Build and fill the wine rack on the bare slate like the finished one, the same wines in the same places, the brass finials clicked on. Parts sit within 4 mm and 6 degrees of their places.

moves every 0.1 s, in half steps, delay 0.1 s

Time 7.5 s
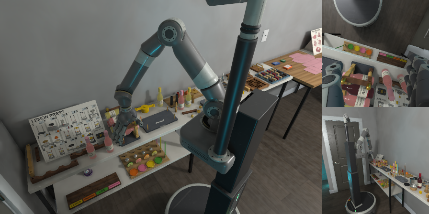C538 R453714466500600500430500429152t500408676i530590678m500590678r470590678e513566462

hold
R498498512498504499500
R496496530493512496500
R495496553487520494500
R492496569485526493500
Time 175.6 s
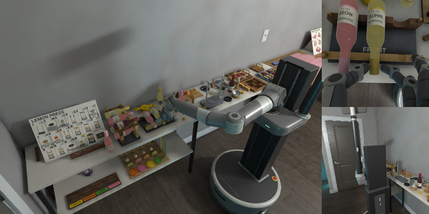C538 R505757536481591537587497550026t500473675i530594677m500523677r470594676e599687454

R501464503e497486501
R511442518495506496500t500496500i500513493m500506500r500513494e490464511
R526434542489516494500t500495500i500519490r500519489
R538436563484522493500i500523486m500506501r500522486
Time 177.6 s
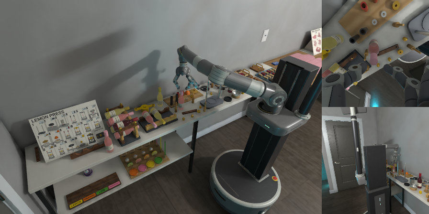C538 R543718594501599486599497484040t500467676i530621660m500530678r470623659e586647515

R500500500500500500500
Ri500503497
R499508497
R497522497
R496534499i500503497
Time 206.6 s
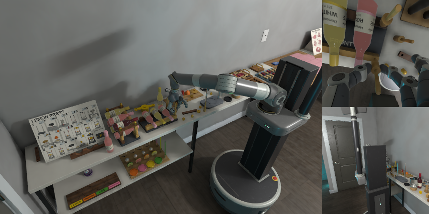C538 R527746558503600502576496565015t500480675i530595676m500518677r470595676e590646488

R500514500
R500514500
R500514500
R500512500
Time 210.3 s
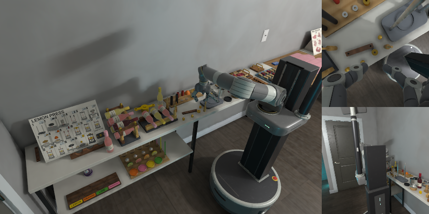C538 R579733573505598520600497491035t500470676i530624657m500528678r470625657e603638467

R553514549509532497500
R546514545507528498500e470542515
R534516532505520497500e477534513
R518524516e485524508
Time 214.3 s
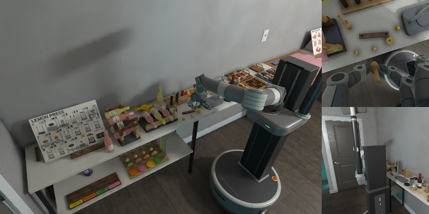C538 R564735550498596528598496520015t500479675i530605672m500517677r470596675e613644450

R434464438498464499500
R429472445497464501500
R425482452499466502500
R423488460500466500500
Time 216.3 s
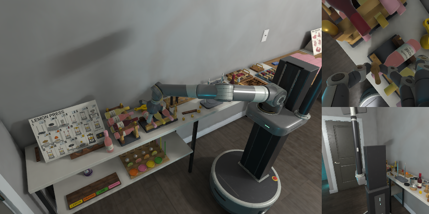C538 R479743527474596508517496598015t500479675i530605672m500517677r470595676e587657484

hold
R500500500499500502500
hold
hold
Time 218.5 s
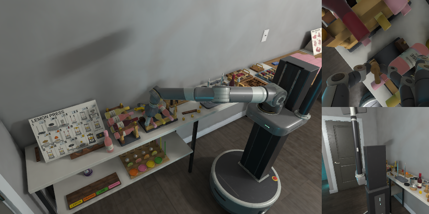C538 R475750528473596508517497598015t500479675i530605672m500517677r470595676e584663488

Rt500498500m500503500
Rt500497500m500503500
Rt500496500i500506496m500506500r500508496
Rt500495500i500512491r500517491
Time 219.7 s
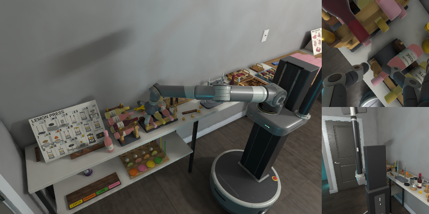C538 R475743528473596508517497598030t500472675i530622659m500526678r470624658e585660488

R513418511500504500500
R531440529499512502500t500498500i500502498m500502500
R553474551501518504500
R569500567503524505500e526464464
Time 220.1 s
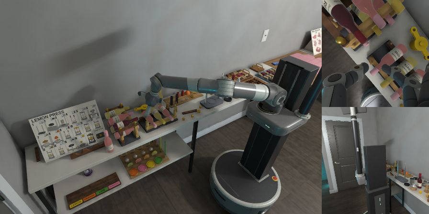C538 R480726532472595510523497597032t500471675i530623659m500526678r470624657e590648485

R572512570503526505500m500501500e524474466
R572516570503526505500i500503497e519480475
R571514572503526505500e517482480
R574514570503526503500
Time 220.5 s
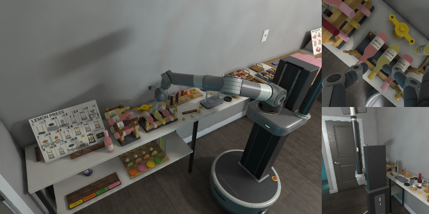C538 R494728546470594516539497592034t500470675i530623659m500528678r470624657e594643480

R572514570505526504500
R572516570505526504500
R572516570505526504500
R572514570505526504500
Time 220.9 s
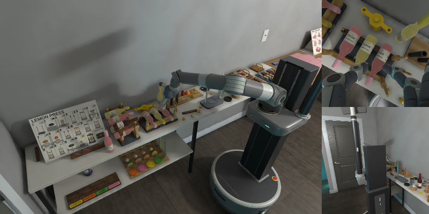C538 R512732564471592525559497581034t500470675i530622659m500528678r470624657e597639477

R572514570505526504500e499506497
R567514566503526503500e496508501
R559516559503522503500e492510504
R543520543504516501500e492512504
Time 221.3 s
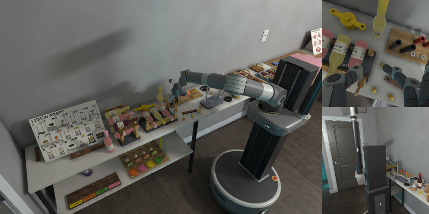C538 R527735579473591533574498568034t500470675i530622659m500528678r470624657e596640478

R522526522e493512502
R507522504502502501500e494512498
hold
hold
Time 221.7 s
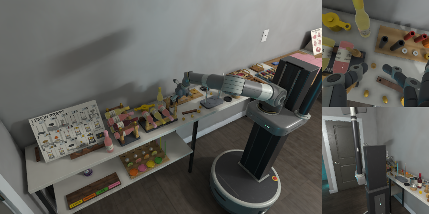C538 R532739583474590535577497564034t500470675i530622659m500528678r470624657e595642478

hold
hold
R498522499
R498544499499500497500
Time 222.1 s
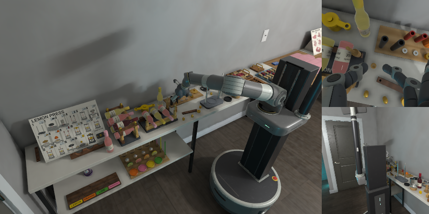C538 R532740583474590536577497564034t500470675i530622659m500528678r470624657e595642478

R497558501
R499564502
R503564499
R501558498
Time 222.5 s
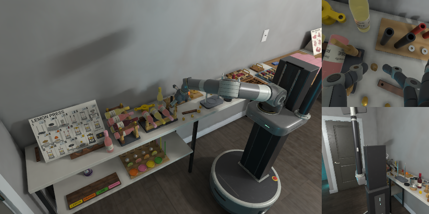C538 R532753583475590535577496564034t500470675i530622659m500528678r470624657e592648480

R500546500
R500530500
R501516498
hold
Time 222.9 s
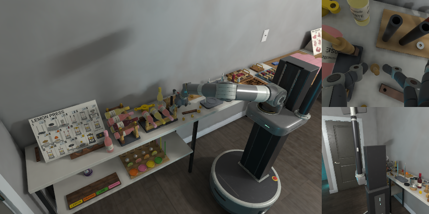C538 R532762583475590535577496564034t500470675i530622659m500528678r470624657e589653481

hold
Rt500503500i500502498m500496500
Rt500511500m500489500
Rt500507498i500501499m500489497r500498502
Rt500501500i500503497m500498500r500501500
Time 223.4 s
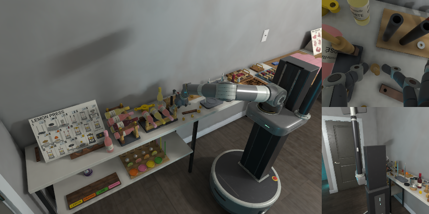C538 R532762583475590535577497564022t500476675i530621660m500521678r470624657e589653481

Rt500501500m500498500
Rt500514495i500501499m500479492r500496503
Rt500526489i500498502m500462480r500493506
Rt500531485i500494505m500456473r500493506
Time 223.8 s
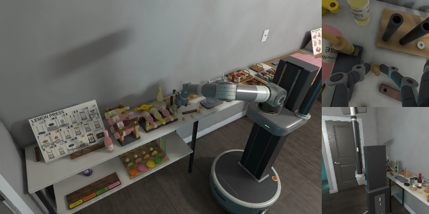C538 R532762583475590535577497564017t500477675i530620661m500518677r470624658e589653481

R500494500i500493506r500492506
R500474500i500492506r500492506
R498450499i500494504r500492506
R494430494500498500500i500495503m500457474r500492505e518468485
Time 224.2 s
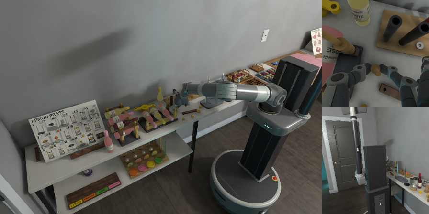C538 R531760583475590535577497564015t500479674i530613667m500517677r470614666e590652481

R487418483500494500500t500529486i500495503r500492505e523462482
R473416472500488500500i500494503r500493504e526458485
R462418462500482500500i500494503r500493504e525460487
R452426455500476500500i500494503m500457475r500494503
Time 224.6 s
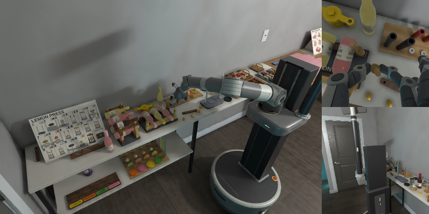C538 R527741578472590534573497569015t500479674i530604672m500517677r470604672e596641477

R444434446500474500500i500494503r500495502
R438442444500472500500t500528486i500494503m500458475r500496502
R432448444500470500500i500495502r500496502
R424460448500468500500
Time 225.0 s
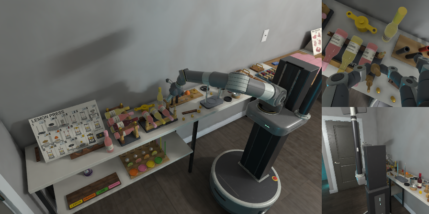C538 R516728568467590528559497581015t500479674i530598675m500517677r470598675e599636476

R416474454500466500500
R407492461500464500500
R404508467497464501500
R405524475497466501500e460542552
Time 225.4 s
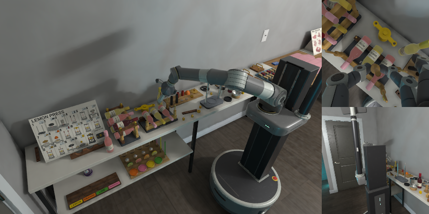C538 R495722557461590518533496594015t500479674i530595676m500517677r470595676e595637485

R404534484499468502500
R406544486499470502500
R413550490499472504500
R432558495499478504500
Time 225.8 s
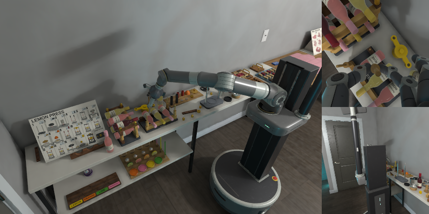C538 R476728552459591509513496599015t500479674i530595676m500517677r470595676e587647495

R455562496499486504500
R478554497
R494538500499498504500
R500520500
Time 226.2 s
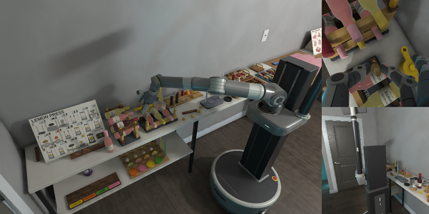C538 R465741551457590504501496600015t500479674i530595676m500517677r470595676e582660505

hold
hold
R500500500
hold
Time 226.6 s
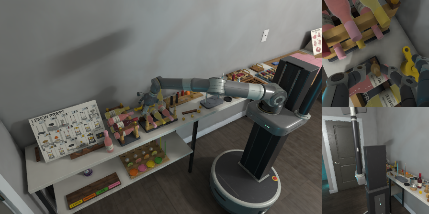C538 R465743551456590503501497600015t500479674i530595676m500517677r470595676e582661505

R491504501
R483508501
R482510498
R486508498
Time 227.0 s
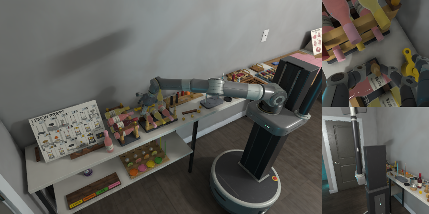C538 R463745551456590503501497600015t500479674i530595676m500517677r470595676e581663507

R492504498
R497508501
R499512502
R500514500
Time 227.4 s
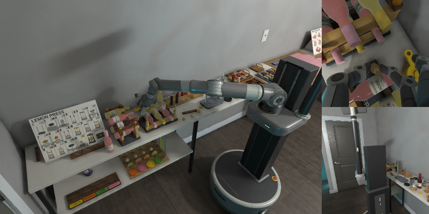C538 R461746551456590503501497600015t500479674i530595676m500517677r470595676e580666509

R500512500
R500512500
R500512500
R500512500
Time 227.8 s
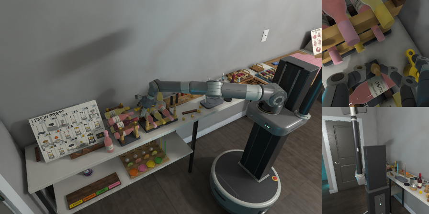C538 R461749551456590503501497600015t500479674i530595676m500517677r470595676e580668509

hold
R502502501
hold
hold
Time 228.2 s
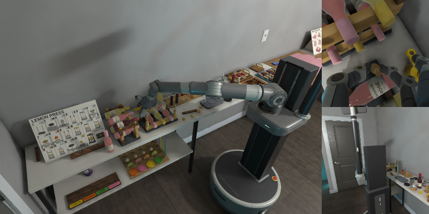C538 R461750551456590503501497600015t500479674i530595676m500517677r470595676e580668509

Rt500515494m500476490
Rt500499500m500499500
Rt500499500m500501500
R500504500t500498500m500502500
Rt500497500m500503500
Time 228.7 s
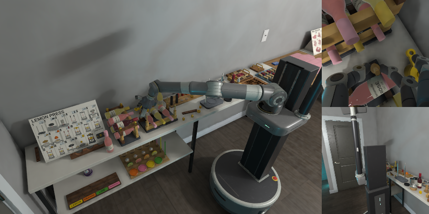C538 R461750551456590503501497600019t500477675i530595676m500519677r470595676e580668509

hold
hold
Ri500513493m500503500r500513493
R500486500t500498501i500517491m500503501r500517491
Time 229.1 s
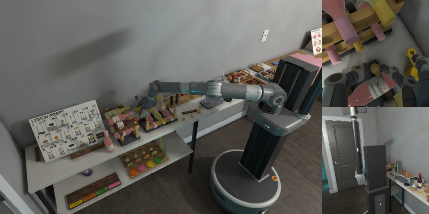C538 R461751551456590503501497600024t500474675i530596676m500522677r470595676e580668509

R503464499i500517490m500503501r500518489
R520450496501502498500t500498501i500515489r500514490
R549448493501504498500i500513490m500502500r500510492e518436445
R571458500501508496500r500509492
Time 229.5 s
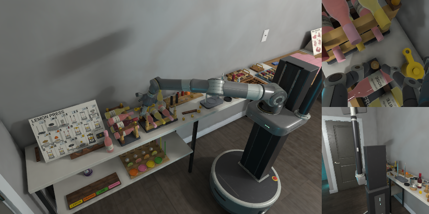C538 R466742551456590504502496600029t500473676i530619661m500525678r470618662e582659503

R581472522500510494500i500505496
R574490545500510494500t500499500r500504497
R553506557502508494500
R533512553501506496500
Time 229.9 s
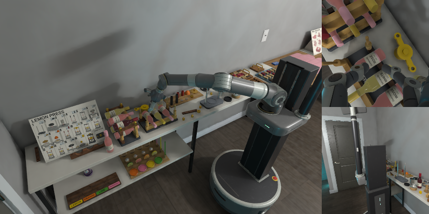C538 R481739559459591507509496600031t500472676i530624658m500526678r470625657e587648498

R518512542501504496500
R510510526499504497500
R503506509
hold
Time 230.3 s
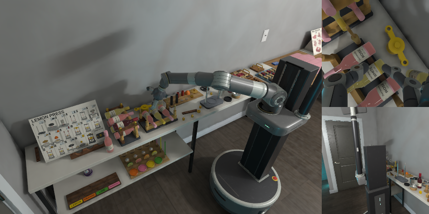C538 R484741565461592508511496599031t500472676i530624657m500526678r470625657e586648501

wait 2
Rt500498501i500500501m500502501r500499501
Rt500483505i500492506m500516504r500492506
Rt500460506i500480514m500539505r500480514
Rt500446501i500476516m500549501r500473517
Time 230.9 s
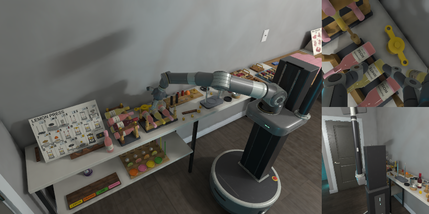C538 R484741565461592508512496599050t500463679i530618663m500536681r470619662e586649501

Rt500452495i500483509m500543496r500476513
Rt500471494m500527495
Rt500485495m500515496r500493503
hold
